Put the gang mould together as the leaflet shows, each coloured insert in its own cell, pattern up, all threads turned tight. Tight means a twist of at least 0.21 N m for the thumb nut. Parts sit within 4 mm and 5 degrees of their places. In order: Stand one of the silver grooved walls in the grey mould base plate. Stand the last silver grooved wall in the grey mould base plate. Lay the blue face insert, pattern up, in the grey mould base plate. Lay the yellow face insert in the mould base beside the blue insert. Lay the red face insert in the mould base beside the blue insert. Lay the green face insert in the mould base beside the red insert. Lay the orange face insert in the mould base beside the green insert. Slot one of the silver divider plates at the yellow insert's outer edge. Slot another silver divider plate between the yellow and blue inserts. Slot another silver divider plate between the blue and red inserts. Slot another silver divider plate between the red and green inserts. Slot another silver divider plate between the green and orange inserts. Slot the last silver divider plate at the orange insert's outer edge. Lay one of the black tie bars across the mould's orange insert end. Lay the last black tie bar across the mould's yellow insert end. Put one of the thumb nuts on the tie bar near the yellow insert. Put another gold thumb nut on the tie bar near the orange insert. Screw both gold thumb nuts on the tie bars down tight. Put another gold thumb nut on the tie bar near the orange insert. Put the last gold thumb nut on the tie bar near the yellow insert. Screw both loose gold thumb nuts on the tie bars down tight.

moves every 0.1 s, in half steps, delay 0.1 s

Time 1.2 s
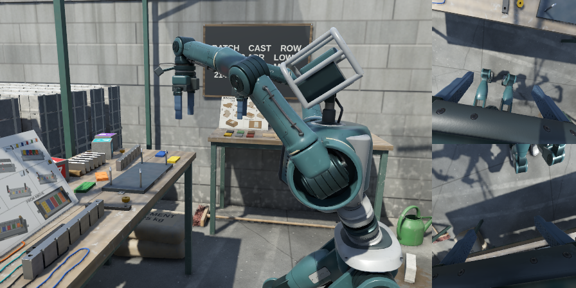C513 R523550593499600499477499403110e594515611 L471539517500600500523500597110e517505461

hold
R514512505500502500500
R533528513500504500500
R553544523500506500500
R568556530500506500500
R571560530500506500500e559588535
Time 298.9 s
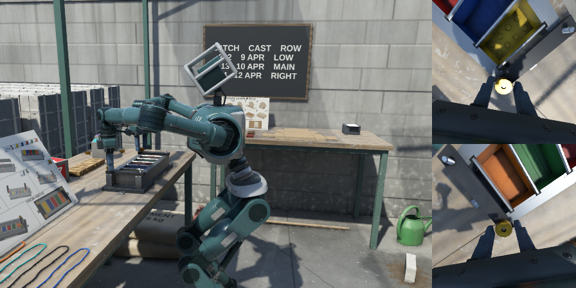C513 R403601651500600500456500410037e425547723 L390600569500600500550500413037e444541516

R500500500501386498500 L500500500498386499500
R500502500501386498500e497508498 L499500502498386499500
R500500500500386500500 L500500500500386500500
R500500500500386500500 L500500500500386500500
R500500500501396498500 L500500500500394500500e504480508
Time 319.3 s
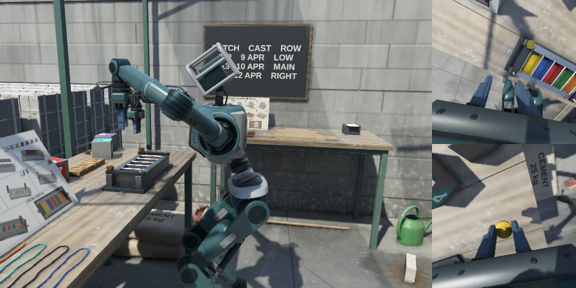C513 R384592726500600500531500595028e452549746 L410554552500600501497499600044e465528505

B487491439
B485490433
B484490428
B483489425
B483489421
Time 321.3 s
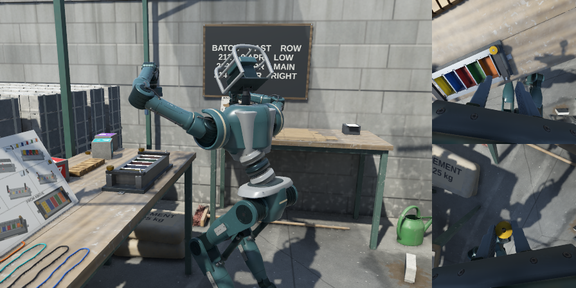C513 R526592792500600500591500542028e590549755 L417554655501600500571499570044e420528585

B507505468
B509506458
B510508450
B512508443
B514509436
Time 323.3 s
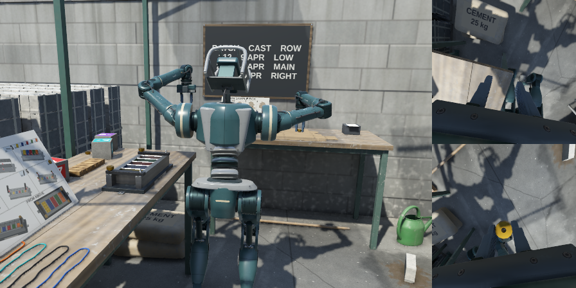C513 R628592757500600500589500454028e638549684 L452554758501600499599499487044e399528711

B502501491
hold
hold
hold
hold
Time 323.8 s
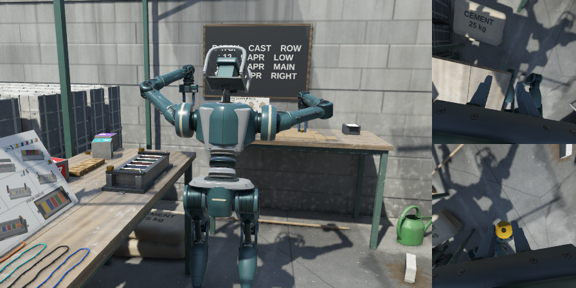C513 R630592755500600500588500452028e639549681 L455554760501600500599499485044e401528716

hold
L499500502
L489502507501494496500
L475508519502486491500e484522498
L458512528503480490500e474540498
L437518535503472487500e466550491
L415526541503460482500e458560483
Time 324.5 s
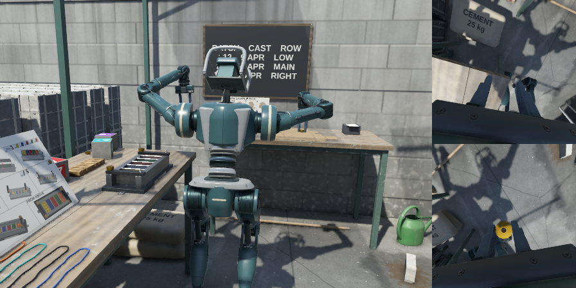C513 R630592755500600500588500452028e639549681 L448556765507600502600493496044e397533715

L391536539503450482500e454568472
L366546533502442484500e452570460
L341554519501434486500e450570444
L317560497500426490500e451568429
L300562471496422495500e457560421
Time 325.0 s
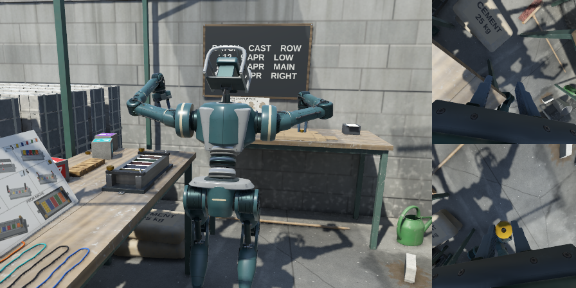C513 R630592755500600500588500452028e639549681 L412568773520597511585477548044e385551706

L289560440494418501500
L289550410492416507500
L298536382491418511500
Re500502500 L316520362491422515500e488504402
L336502353490428520500e497488406
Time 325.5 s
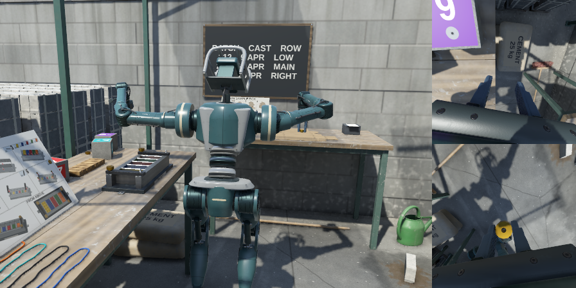C513 R630592755500600500588500452028e639549681 L356582750506598516528483595044e376562681

L363484353490436520500e501478420
L395476368491446518500e505478435
L421472386492456517500e507478445
L446472413495468514500
L467480444495480509500
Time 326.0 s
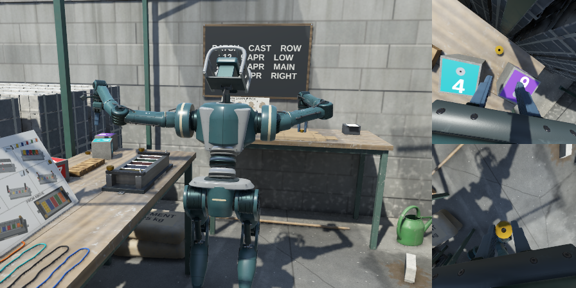C513 R630592755500600500588500452028e639549681 L325577714484599506478491597044e376558660

L484492475
L496498495499498502500
hold
hold
hold
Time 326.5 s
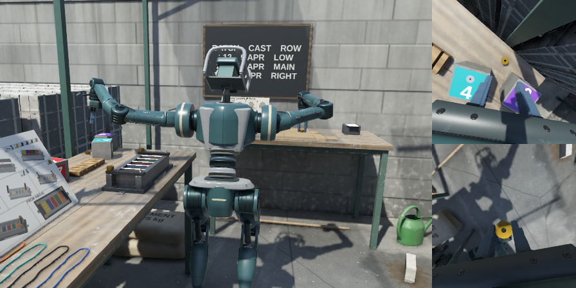C513 R630592755500600500588500452028e639549681 L322575709481598503472491596044e377556657

hold
L486522505499500492500e498492516
L471544508498500483500e497482533
L465572509496500479500e496490545
L467592507498498480500
L475602506498498486500
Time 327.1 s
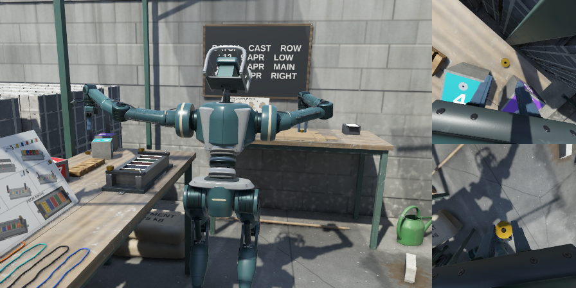C513 R630592755500600500588500452028e639549681 L316587711493600501471497596044e376554663

L485604503499500492500
L492600501499500494500
L496590499
L497568500
L500544500
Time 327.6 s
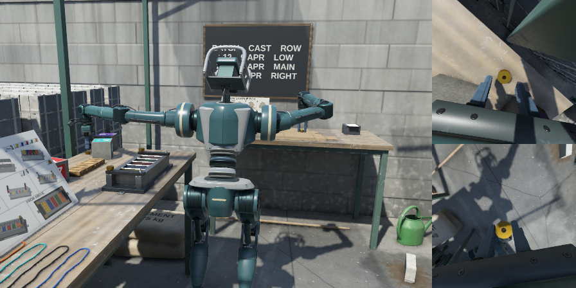C513 R630592755500600500588500452028e639549681 L313614711500600500470500595044e375559669

L500532500
L501526498
L500514500
L500504500
hold
